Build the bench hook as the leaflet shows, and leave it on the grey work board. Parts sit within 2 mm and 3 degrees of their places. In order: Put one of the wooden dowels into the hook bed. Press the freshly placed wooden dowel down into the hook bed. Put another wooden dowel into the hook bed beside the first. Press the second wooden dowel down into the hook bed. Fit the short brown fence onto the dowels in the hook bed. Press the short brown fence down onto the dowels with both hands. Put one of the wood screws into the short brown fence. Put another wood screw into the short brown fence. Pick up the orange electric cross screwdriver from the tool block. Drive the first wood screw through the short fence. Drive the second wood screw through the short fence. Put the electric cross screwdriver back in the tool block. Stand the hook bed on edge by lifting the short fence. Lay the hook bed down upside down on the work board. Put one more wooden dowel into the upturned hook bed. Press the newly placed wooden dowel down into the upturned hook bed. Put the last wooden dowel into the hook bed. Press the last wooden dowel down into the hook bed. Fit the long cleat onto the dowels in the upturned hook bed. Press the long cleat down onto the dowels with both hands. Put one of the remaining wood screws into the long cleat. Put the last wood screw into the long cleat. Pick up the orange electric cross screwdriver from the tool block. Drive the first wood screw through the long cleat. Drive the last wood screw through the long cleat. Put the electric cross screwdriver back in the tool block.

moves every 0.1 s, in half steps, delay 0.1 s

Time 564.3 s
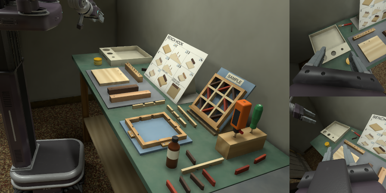C527 R445570599526550583596497472023e421473549 L433585693569573499481516403075e384477677

R513524522487472480500 L539532414490536502500
R513524524487474480500 L536530415491536504500
R511526523487474480500 L535530417493536505500
R512526521487472480500 L535530417491536504500
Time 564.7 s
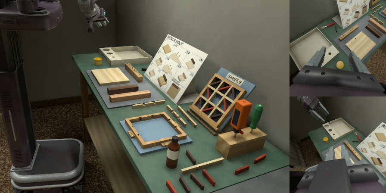C527 R448576605516554582598480494023e425477554 L442593675563574476456509411075e395483677

R513526522488472479500 L532530418491536504500
R513526524488472479500 L531528424493532505500
R511524523488474479500 L523520440496524504500
R511524523490474479500 L513512460496518503500
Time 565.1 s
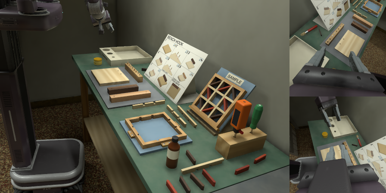C527 R451583611507560580592466518023e429481559 L450600657551575457434502425075e408489673

R512524521490472479500 L505504480
R513524522491472478500 L499500493
R513524524491474478500
R512524521491474478500
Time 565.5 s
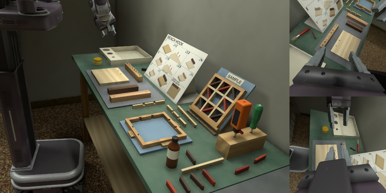C527 R455589616500565576579454540023e432485564 L452602652546575452428500430075e412491672

R514524521493474479500
R513524522493472479500
R513524522491472478500
R513524522491474478500
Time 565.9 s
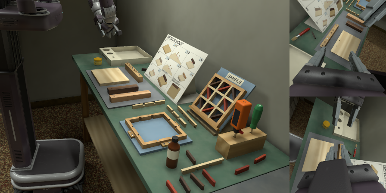C527 R458595622495570571560445558023e435490569 L452602652546574452428500430075e412491672

R514524521491474478500
R514524521492474476500
R514524521494474477500
R514522521495476479500
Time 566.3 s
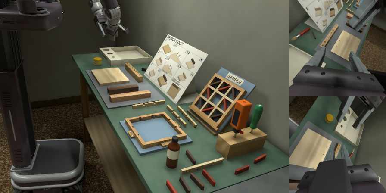C527 R461601627494576565536441572023e437495574 L452602652547574452428500430075e412491672

R508512511496486487500
R501502503498496495500
hold
hold
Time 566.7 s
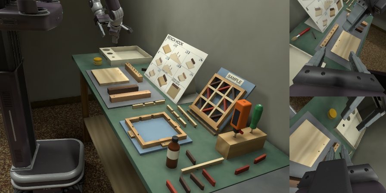C527 R464604630494578562521441578023e437498577 L452602652546574452428500430075e412491672

hold
hold
R497498496
R496498494 L497496496
hold
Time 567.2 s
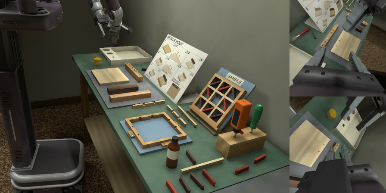C527 R463604630494578562521440577023e437498577 L452602652546574452428500430075e412491672

hold
hold
R498498499
R502504505498492495500
R509514513496482485500
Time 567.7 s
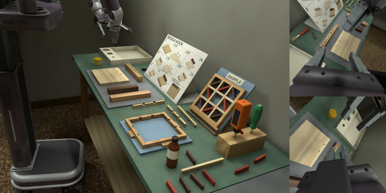C527 R463604630494578562521440577023e437498577 L452601652546574452428500430075e412491671

R514522521495476479500
R515524523494472477500
R516524521494472477500
R516524521494472477500
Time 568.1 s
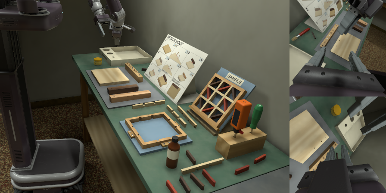C527 R466609634494581558499442581023e438502581 L452601652547574452428500430075e412491671

R516522521495472475500
R516522521495474475500
R516522521496474478500
R516524521496474478500
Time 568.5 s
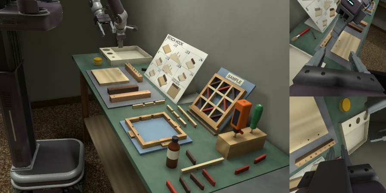C527 R470615639497585553471449581023e439508586 L452601652547574452428500430075e412491671

R516524521495474475500
R516524521496474473500
R515526519496474476500
R515526519496474476500
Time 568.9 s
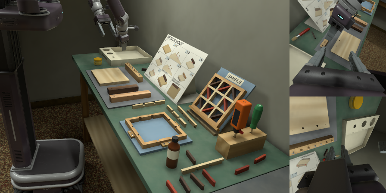C527 R474621645502587549446459574023e439515590 L452601652546574452428500430075e412491671

R516524521497474474500
R518524522497474474500
R516526521497474474500
R517526520497476474500
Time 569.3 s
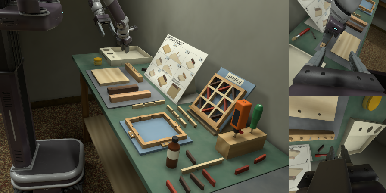C527 R478627650508587548426473561023e438523593 L452601652547574452428500430075e412491671

R517526520496476476500
R516524521496474476500
R513526520498476477500
R513528515498482481500
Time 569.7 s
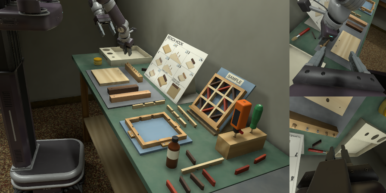C527 R482633655515587548411490545023e437532595 L452601652547574452428500430075e412491671

R507526508497488487500
R503518504499494493500
R500510500
hold
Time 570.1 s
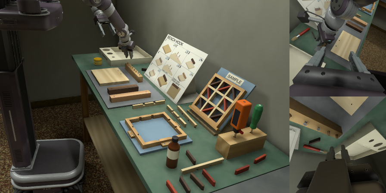C527 R484639658518586548407500536023e437540596 L452601652546574452428500430075e412491671

R497500496
hold
hold
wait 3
R496502496
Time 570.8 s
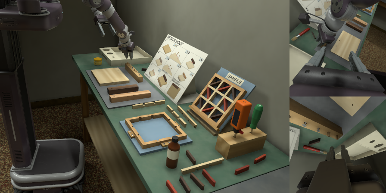C527 R484640658519586548407500536023e436541596 L452601652546574452428500430075e412491671

R495508493
R492514489
R490518488
R492520489
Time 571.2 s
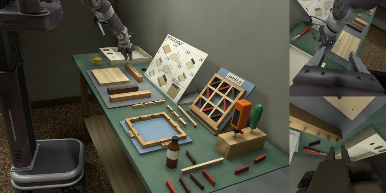C527 R483643656519586548407500536023e436543596 L452601652546574452428500430075e412491671

R493520492502500501500
R496516496
R497510496
hold
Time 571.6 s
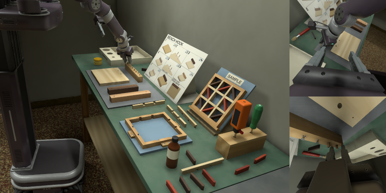C527 R482647655518585549407499536023e435547595 L452601652546574452428500430075e412491671

R499498497
R499498497501500498477
hold
hold
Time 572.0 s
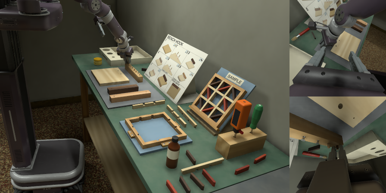C527 R482647655519585549407500536006e435548594 L452601652546574452428500430075e412491671

hold
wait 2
R497488496
R497476496
R495464493
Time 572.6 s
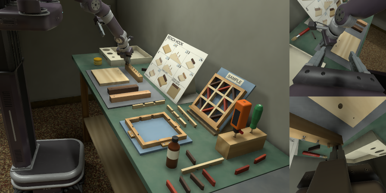C527 R482647655519585549407500536006e435547594 L452601652546574452428500430075e412491671

R489460486
R478472469
R464490451
R454504435
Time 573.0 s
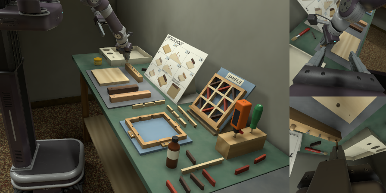C527 R480640652519585549407500536006e433539592 L452601652546574452428500430075e412491671

R449516428
R455522437
R466522452
R479520471
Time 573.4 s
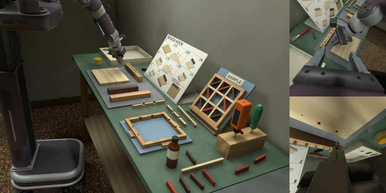C527 R470642638519585549407500536006e426539582 L452601652546574452428500430075e412491671

R490514488
R496508496
hold
hold
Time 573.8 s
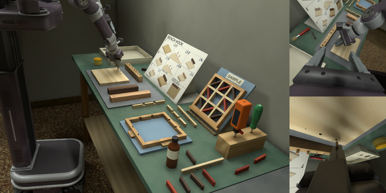C527 R467646635519585549407500536006e424541580 L452601652546574452428500430075e412491671

hold
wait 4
R500500500
R500504500
R501506498
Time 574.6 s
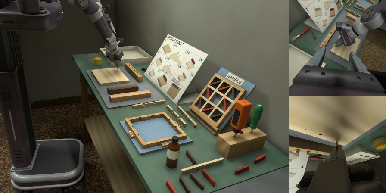C527 R468646635519585549407500536006e424542580 L452601652546574452428500430075e412491671

R501508498500502500500
R499510497
R498508499e508506506
R500504500e508502506
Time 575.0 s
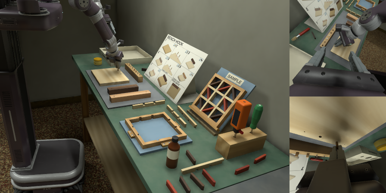C527 R468649635519585548407500537006e424544580 L452601652546574452428500430075e412491671

Re505502503
hold
hold
hold
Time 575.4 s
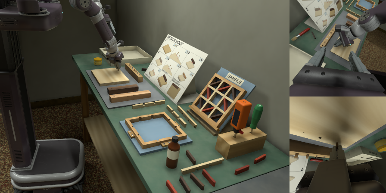C527 R468649635519585548407500537006e425544581 L452601652547574452428500430075e412491671

hold
R498498499500500500517
hold
hold
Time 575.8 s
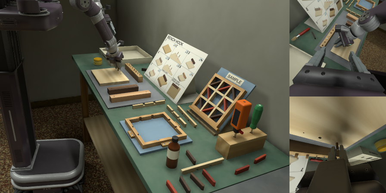C527 R468650635519586548407500537023e425544581 L452601652546574452428500430075e412491671

hold
R497498496499500502500
R498496495494500504500
R498494495486500506500
R496492494476500508500
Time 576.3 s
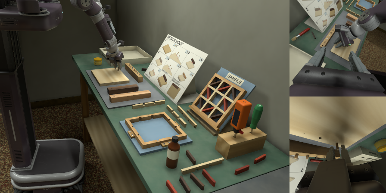C527 R468649635518587546407499537023e426542583 L452601652547574452428500430075e412491671

R496488491470500510500
R498486490472500511500
R501490489478500509500
R507496486487500504500
